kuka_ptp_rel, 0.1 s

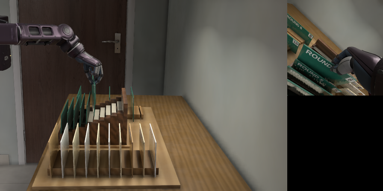R joints 118 72 -116 115 -114 58 -129, 508 -291 226, 8 -1 -100, 100 0 8, 0, tips 12 34 105, 20 44 106, 5 45 105, -8 34 48, -18 34 44. Torso joints 653. Base. Camera 567 -1555 521, 10 96 -26, 100 -9 4

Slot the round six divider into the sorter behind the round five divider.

PTP_REL {A1 -0.04, A2 0.14, A3 0.02, A4 0.22, A5 -0.14, A6 0.05, A7 0.12}
